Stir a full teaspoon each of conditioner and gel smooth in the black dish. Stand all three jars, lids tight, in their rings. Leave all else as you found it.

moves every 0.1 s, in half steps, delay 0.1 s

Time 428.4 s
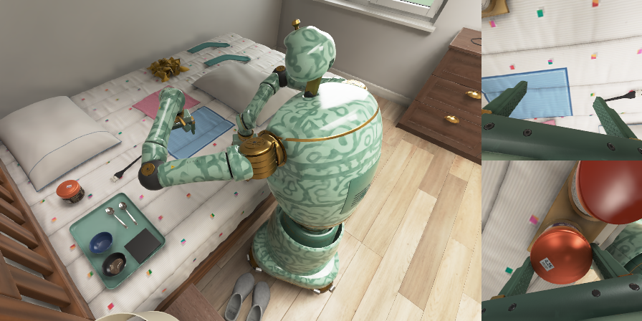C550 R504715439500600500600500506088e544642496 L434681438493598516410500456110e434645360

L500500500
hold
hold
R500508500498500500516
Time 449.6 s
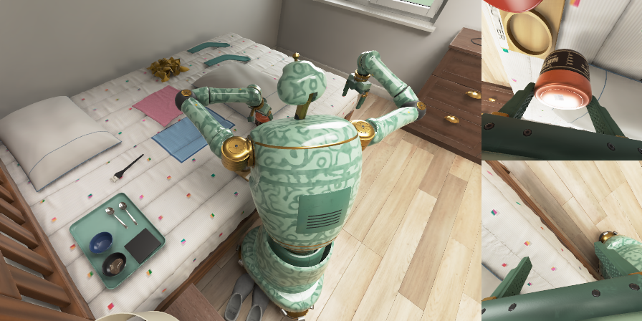C550 R642682508500600500534500406104e682656455 L538701498538584539428500570084e447647456

L585520449500518500500
L564518450
L536510467
L511502486500500498500
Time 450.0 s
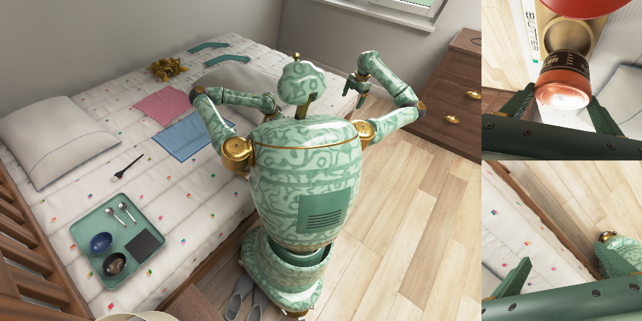C550 R642682508500600500534500406104e682656455 L551705489541584536434500575084e456648462

L500498498
hold
hold
hold
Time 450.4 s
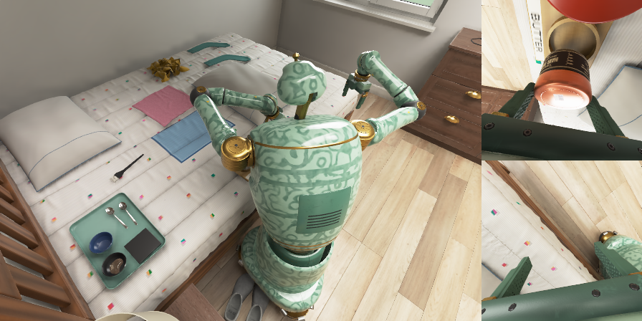C550 R642682508500600500534500406104e682656455 L552705488542583536434500575084e457649463

hold
hold
hold
L490504492494500509500
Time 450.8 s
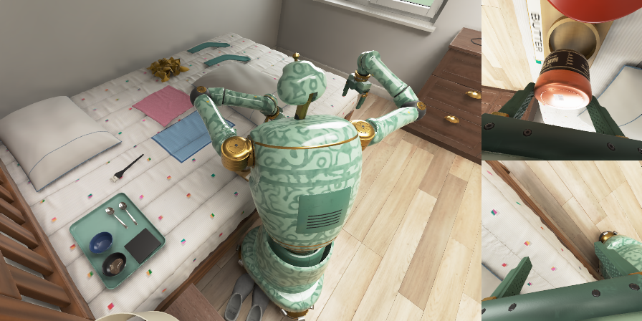C550 R642682508500600500534500406104e682656455 L552705488542583536434500575084e457649463

L479510483486500515500
L476514480484500517500
L479516483486500515500
L490520490492500510500
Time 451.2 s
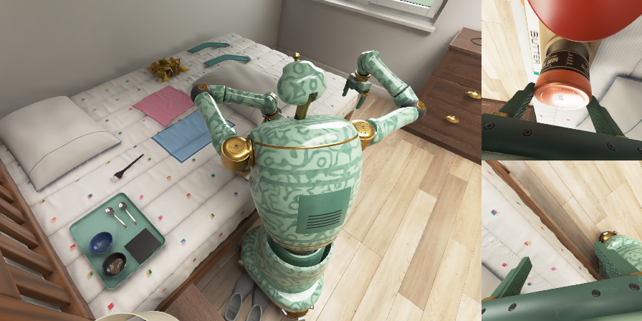C550 R642682508500600500534500406104e682656455 L548708485533590529434501575084e458645463

L498522498
L505516503
L507508506503500497500
L500504500513500488500
